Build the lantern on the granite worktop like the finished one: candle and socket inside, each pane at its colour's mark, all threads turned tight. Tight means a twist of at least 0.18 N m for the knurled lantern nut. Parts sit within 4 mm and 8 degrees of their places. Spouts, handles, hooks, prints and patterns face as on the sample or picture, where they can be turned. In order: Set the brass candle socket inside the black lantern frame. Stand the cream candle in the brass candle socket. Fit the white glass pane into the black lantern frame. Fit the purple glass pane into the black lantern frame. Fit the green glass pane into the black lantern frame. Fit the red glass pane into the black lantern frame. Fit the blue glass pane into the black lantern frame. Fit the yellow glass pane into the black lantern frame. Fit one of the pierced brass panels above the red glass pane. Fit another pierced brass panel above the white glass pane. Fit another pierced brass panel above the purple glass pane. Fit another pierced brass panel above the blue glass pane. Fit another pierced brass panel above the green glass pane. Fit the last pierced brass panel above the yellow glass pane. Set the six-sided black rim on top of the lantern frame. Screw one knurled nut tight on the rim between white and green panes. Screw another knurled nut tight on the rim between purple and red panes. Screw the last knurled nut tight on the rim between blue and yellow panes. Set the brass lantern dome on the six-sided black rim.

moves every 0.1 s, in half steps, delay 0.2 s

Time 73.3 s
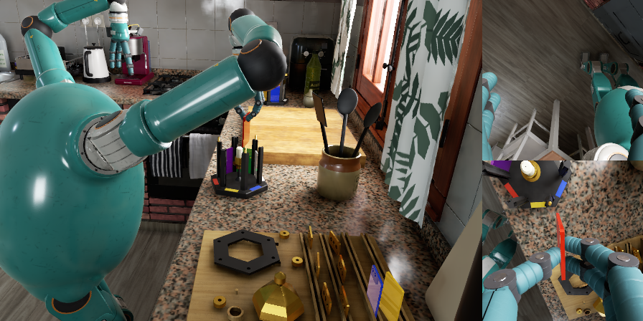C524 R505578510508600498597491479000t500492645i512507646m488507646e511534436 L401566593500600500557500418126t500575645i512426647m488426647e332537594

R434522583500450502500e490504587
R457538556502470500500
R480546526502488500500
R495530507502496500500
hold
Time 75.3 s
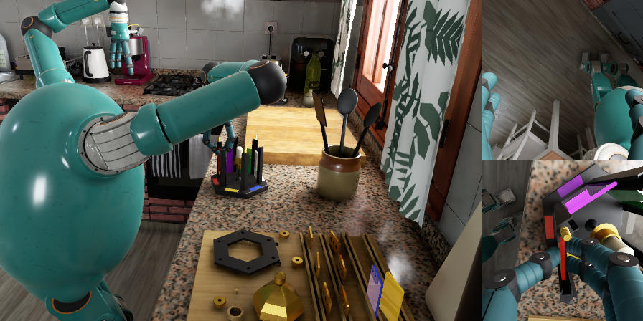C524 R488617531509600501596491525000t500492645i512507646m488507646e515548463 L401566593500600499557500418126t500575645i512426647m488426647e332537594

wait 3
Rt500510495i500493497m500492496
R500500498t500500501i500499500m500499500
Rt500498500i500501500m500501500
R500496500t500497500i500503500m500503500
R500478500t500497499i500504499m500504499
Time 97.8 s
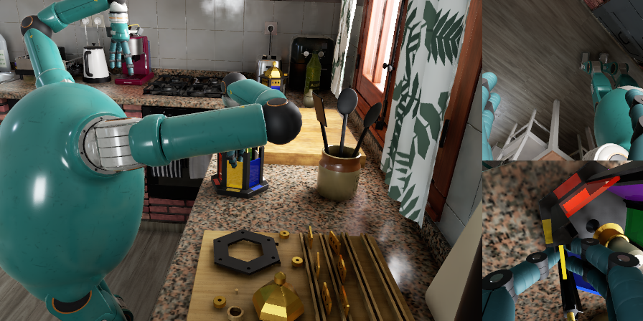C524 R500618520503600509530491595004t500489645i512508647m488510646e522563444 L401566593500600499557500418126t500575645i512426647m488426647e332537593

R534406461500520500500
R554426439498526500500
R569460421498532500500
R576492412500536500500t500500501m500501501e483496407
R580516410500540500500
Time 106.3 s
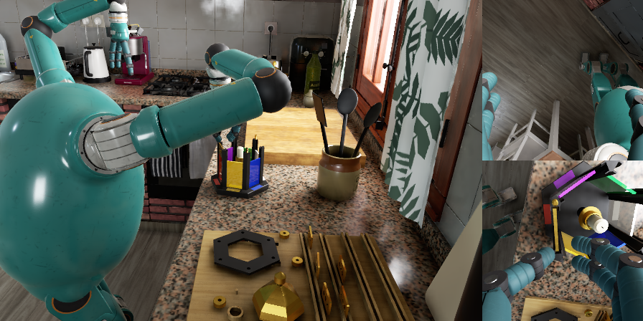C524 R492600525508600503596491527018t500482646i512518647m488518647e518550456 L401566593500600499557500418126t500575645i512426647m488426647e332537594

R565512405500508500500
R565518405500508500500
R565522405498510500500
R563528406498510500500
R563532408500510500500
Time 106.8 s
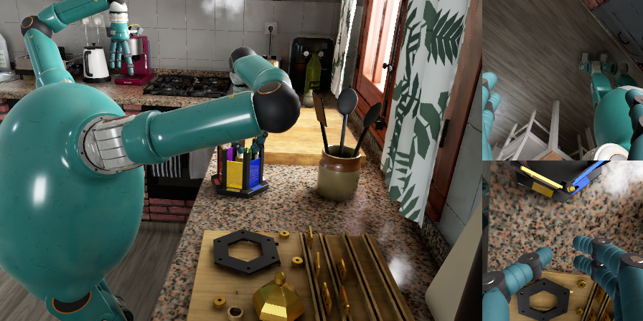C524 R510601499508600502598492520021t500481646i512518647m488519647e517552425 L401566593500600499557500418126t500575645i512426647m488426647e332537594

R563532408500512500500e459502411
R563530408498512500500
R563530408500510498500
R563534408500510498500
R565532405500510500500
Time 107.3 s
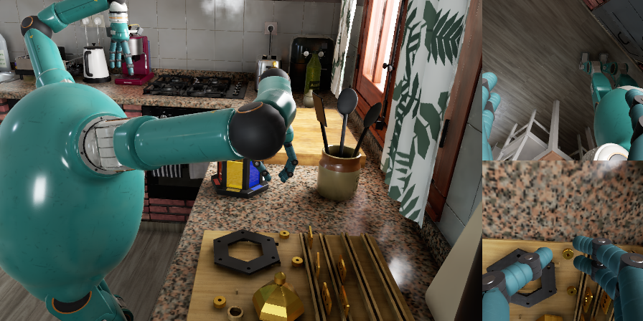C524 R527609474507600501599492510021t500481646i512518647m488519647e508555400 L401566593500600499557500418126t500575645i512426647m488426647e332537594

R563532408500510500500
R563532408500510500500
R563532408498508500500
R561532408498506498500
R560530412500506498500
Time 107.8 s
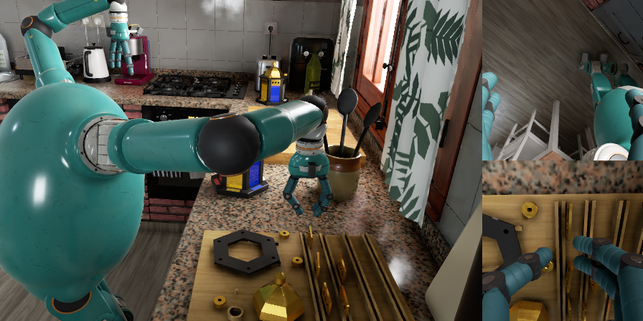C524 R545619448507600501600493500021t500481646i512518647m488519647e497555387 L401566593500600499557500418126t500575645i512426647m488426647e332537593

R551526427500506500500
R537520446
R519510472
hold
R500500500
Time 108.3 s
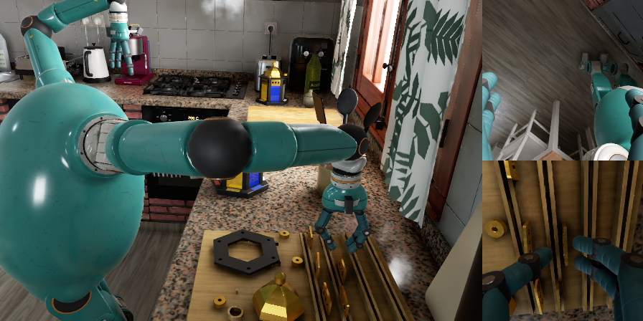C524 R559626426507600500600493496021t500481646i512518647m488519647e494556384 L401566593500600499557500418126t500575645i512426647m488426647e332537593

hold
R500504500500502498500t500504500i500496500m500495500
R500522500t500505500i500495500m500494500
R498538500t500505500i500495500m500494500
R498542500t500505500i500495500m500494499
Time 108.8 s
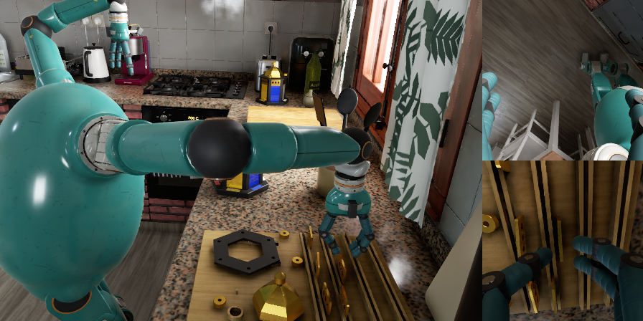C524 R560627425508600500600492495020t500481646i512518647m488518647e494556384 L401566593500600499557500418126t500575645i512426647m488426647e332537593

R500536500t500505500i500495500m500494499
R500522500t500505500i500495500m500494500
Rt500505500i500495500m500495500
Rt500505500i500495500m500495500
Rt500501499i500499499m500499499
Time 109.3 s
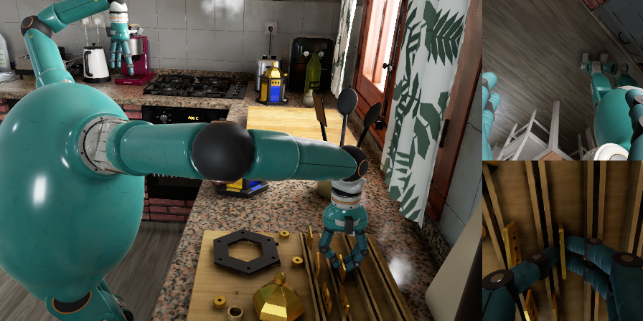C524 R560636425508600500600492495004t500489646i512510647m488509647e496557384 L401566593500600499557500418126t500575645i512426647m488426647e332537593

Rt500508496i500494497m500493497
Rt500516491i500488494m500487494
Rt500521488i500484492m500483492
Rm500484492
hold
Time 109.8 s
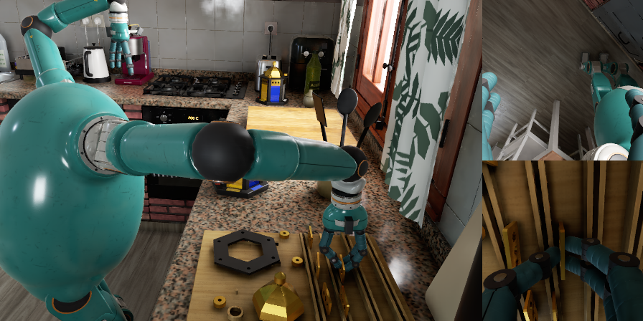C524 R560636425508600500600492495000t500491645i512508646m488507647e496557384 L401566593500600499557500418126t500575645i512426647m488426647e332537593

R500500500
R500496500
R500478502
R497458510
R484450544500498500500
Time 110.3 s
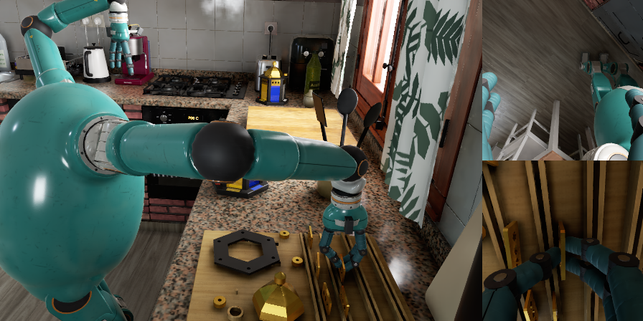C524 R560635425508600500600492495000t500492645i512508646m488507646e495557384 L401566593500600499557500418126t500575645i512426647m488426647e332537593

R469448579498496500500
R462452602498494500500
R460454608500492500500e529500531
R458456610500490500500
R458456610500490500500
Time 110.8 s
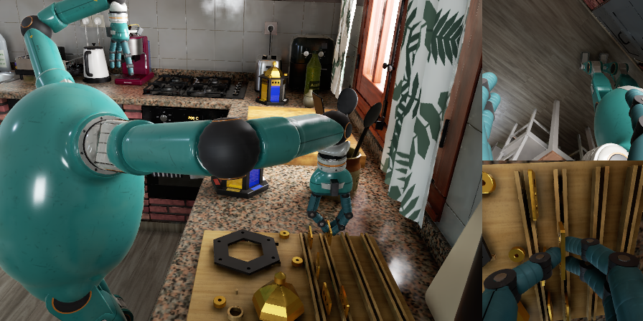C524 R553622443509600499600491498000t500492645i512508646m488507646e498556387 L401566593500600499557500418126t500575645i512426647m488426647e332537593

R458458608500490502500
R458458610502490502500
R458458610502490502500e541492572
R458456610500488500500
R458456610500488500500
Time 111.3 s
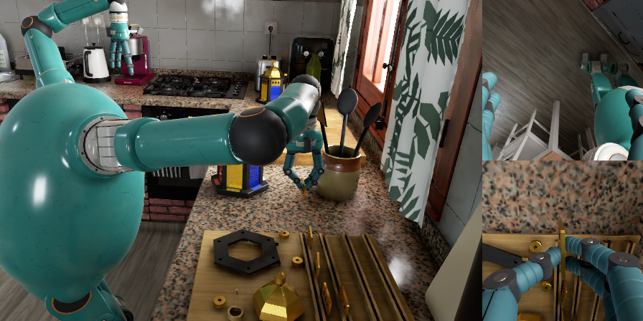C524 R542610473508600501599492508000t500492645i512508646m488507646e509557401 L401566593500600500557500418126t500575645i512426647m488426647e332537594

R458458610500490502500
R458462610500490502500
R459468612502490500500
R457478615502490500500e507484610
R457486617500490500500
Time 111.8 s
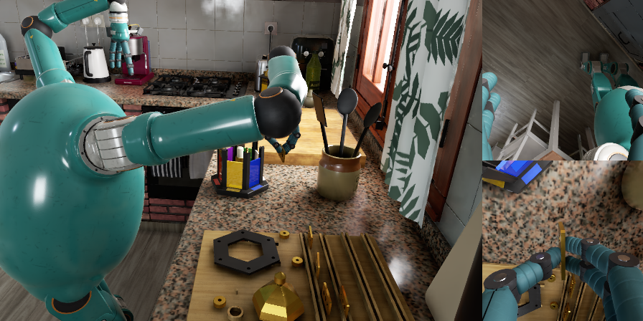C524 R530598504508600501598492518000t500492645i512508646m488507646e519554427 L401566593500600500557500418126t500575645i512426647m488426647e332537594

R457492615500492500500
R460502608500494500500
R469514579502494500500
R480526546
R492520521
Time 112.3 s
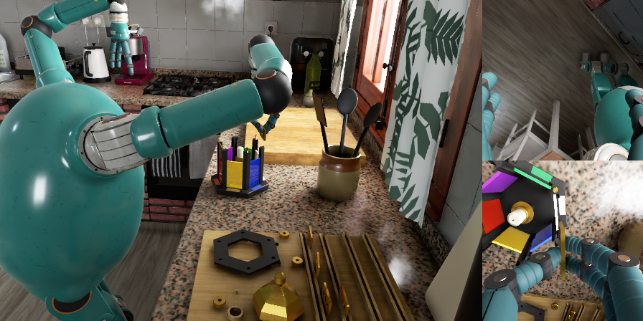C524 R519596535507600501596493526000t500492645i512508646m488507646e518552458 L401566593500600499557500418126t500575645i512426647m488426647e332537593

hold
hold
hold
R502506500500496496500
R502514500500492496500
R500518500498494498500
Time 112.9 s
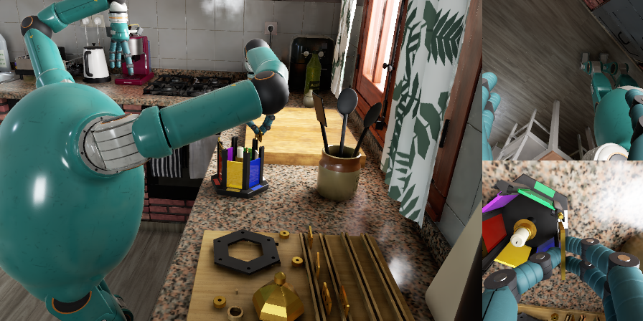C524 R517599539508600502596492526000t500492645i512508646m488507646e517554464 L401566593500600499557500418126t500575645i512426647m488426647e332537593

R500520500
R500532500
R500542500
R500538500
R500528500
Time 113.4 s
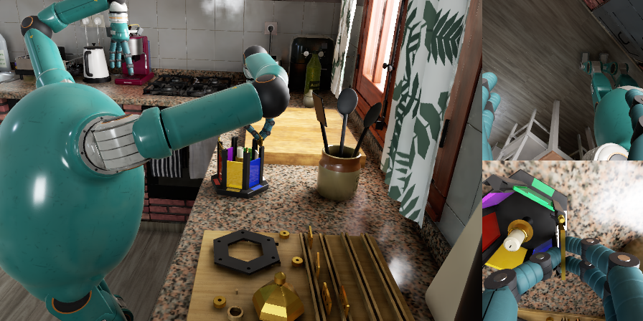C524 R518605539510600502595490530000t500492645i512508646m488507646e518556464 L401566593500600499557500418126t500575645i512426647m488426647e332537593

R500514500
R500504500t500519490m500483491
hold
hold
Rt500510496i500492497m500491497
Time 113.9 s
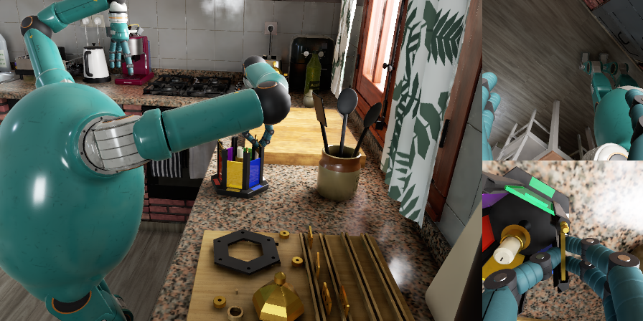C524 R518611539510600502595490530000t500492645i512508646m488507646e518559463 L401566593500600499557500418126t500575645i512426647m488426647e332537593

R500500500t500501500i500499500m500500501
Rt500499500i500502500m500502500
R500496500t500497500i500503500m500503500
R500480500t500496499i500503499m500503499
R501462494t500492500i500508500m500509500
R509454467500504500500t500492500e501470468
R518458436500506500500m500507500
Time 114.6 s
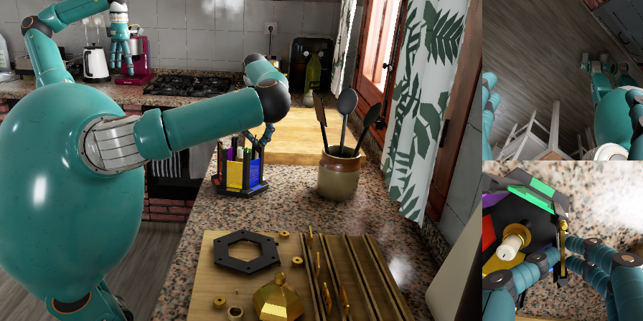C524 R518608539509600501595491530006t500488645i512511646m488510647e518558464 L401566593500600499557500418126t500575645i512426647m488426647e332537594

R525484409500508500500
R528512395500510500500
R530528391500512502500i500501500
R530528391500514502500
R528526391500514500500
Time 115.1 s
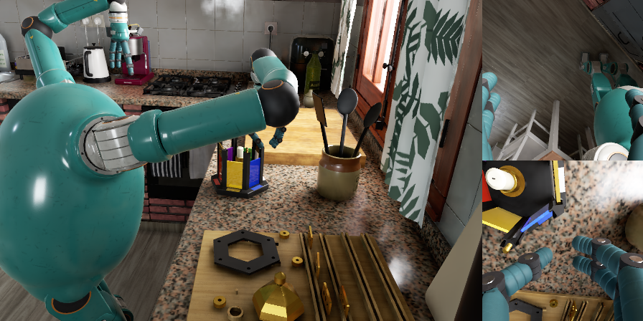C524 R524604517510600501597490523020t500481645i512518647m488518646e520555445 L401566593500600499557500418126t500575645i512426647m488426647e333538594

R528526391500514500500e478500396
R529528389498516502500
R529528389498516502500
R530528391500516502500
R530526391500516500500
